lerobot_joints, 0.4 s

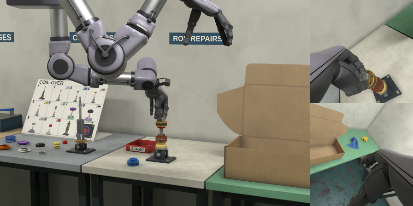R joints 23 16 126 -163 111 -170, 479 -200 1262, 0 0 -100, 100 0 0, 96, tips 15 -12 123, 26 105 124, 5 106 125, -16 106 122, -40 102 103. L joints -5 -4 91 -37 -70 69, 413 333 955, 0 -1 -100, -48 -88 1, 17, tips 14 -31 124, 22 -64 125, 5 -61 124, -12 -59 122, -31 -60 110. Torso joints 768. Base. Camera 182 -1601 1286, 11 98 -14, 99 -11 0
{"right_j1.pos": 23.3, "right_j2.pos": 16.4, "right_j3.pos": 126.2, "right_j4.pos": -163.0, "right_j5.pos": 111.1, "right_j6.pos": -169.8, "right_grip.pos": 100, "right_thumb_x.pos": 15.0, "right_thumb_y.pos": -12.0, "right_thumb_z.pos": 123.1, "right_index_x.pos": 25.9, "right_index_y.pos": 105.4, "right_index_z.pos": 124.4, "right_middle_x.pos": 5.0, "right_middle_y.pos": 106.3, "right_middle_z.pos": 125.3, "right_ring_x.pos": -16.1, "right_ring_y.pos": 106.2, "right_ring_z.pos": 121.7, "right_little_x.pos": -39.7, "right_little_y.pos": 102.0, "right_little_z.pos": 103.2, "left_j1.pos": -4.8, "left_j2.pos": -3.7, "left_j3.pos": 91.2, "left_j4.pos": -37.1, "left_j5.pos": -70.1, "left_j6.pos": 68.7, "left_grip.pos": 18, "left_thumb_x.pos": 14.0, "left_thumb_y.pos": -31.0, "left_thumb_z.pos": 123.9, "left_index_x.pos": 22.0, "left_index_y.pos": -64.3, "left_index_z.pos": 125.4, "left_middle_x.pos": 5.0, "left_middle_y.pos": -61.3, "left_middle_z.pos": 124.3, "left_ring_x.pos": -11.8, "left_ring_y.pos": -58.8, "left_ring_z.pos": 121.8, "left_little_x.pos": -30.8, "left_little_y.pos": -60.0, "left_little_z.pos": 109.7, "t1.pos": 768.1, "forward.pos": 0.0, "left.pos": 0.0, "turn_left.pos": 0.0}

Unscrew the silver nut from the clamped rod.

{"right_j1.pos": 23.3, "right_j2.pos": 16.3, "right_j3.pos": 126.2, "right_j4.pos": -163.0, "right_j5.pos": 111.1, "right_j6.pos": -169.8, "right_grip.pos": 100, "right_thumb_x.pos": 15.0, "right_thumb_y.pos": -12.0, "right_thumb_z.pos": 123.1, "right_index_x.pos": 25.9, "right_index_y.pos": 105.4, "right_index_z.pos": 124.4, "right_middle_x.pos": 5.0, "right_middle_y.pos": 106.3, "right_middle_z.pos": 125.3, "right_ring_x.pos": -16.1, "right_ring_y.pos": 106.2, "right_ring_z.pos": 121.8, "right_little_x.pos": -39.7, "right_little_y.pos": 102.0, "right_little_z.pos": 103.2, "left_j1.pos": 10.1, "left_j2.pos": -5.5, "left_j3.pos": 73.7, "left_j4.pos": -39.5, "left_j5.pos": -98.4, "left_j6.pos": 112.3, "left_grip.pos": 2, "left_thumb_x.pos": 16.7, "left_thumb_y.pos": -45.8, "left_thumb_z.pos": 118.9, "left_index_x.pos": 21.0, "left_index_y.pos": -55.1, "left_index_z.pos": 122.3, "left_middle_x.pos": 5.0, "left_middle_y.pos": -59.2, "left_middle_z.pos": 123.2, "left_ring_x.pos": -11.9, "left_ring_y.pos": -58.7, "left_ring_z.pos": 121.8, "left_little_x.pos": -31.2, "left_little_y.pos": -59.9, "left_little_z.pos": 109.8, "t1.pos": 768.0, "forward.pos": -0.1, "left.pos": 0.2, "turn_left.pos": 0.0}
